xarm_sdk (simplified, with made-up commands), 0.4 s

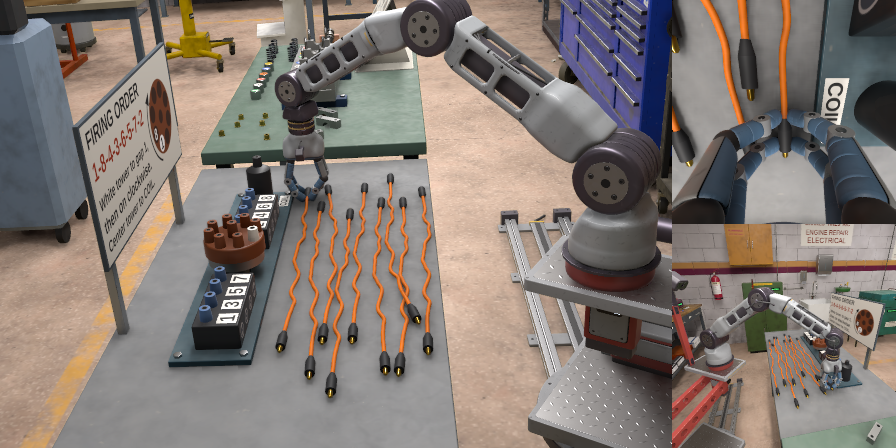R 321 -697 18, 0 0 -100, 55 -84 0, 4, tips 18 -9 146, 18 11 146, -18 14 146, -18 -12 146. Base. Camera 1684 408 773, -72 -54 -43, -57 82 -8
arm.set_servo_cartesian([320.7, -697.0, 17.5, 180.0, 0.3, 33.1])
arm.set_gripper_position(26)
arm.move_thumb(18.5, -8.8, 146.1)
arm.move_index(18.4, 11.0, 146.4)
arm.move_middle(-18.4, 13.8, 146.3)
arm.move_ring(-18.4, -12.0, 145.9)
base.move(0.0, 0.0, 0.0)

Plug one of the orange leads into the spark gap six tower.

arm.set_servo_cartesian([333.0, -688.3, 51.8, 170.5, -9.5, 28.7])
arm.set_gripper_position(0)
arm.move_thumb(18.4, 16.5, 131.6)
arm.move_index(18.4, -23.7, 124.0)
arm.move_middle(-18.4, -22.5, 123.9)
arm.move_ring(-18.4, 23.1, 124.4)
base.move(-0.1, -0.1, 0.0)
